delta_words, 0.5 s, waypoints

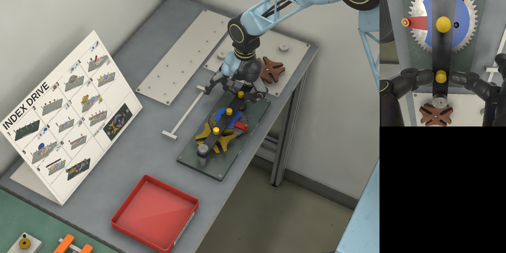R 157 1309 1189, -1 100 0, -87 -1 50, 23, tips 0 -26 157, 30 98 174, 0 20 158, -30 98 174. Base. Camera 1371, 0 78 63, 100 0 0

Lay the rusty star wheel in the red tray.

R up 44 tipaway 0 open 14t500495501i500526484m500509502r500526483 B500500500
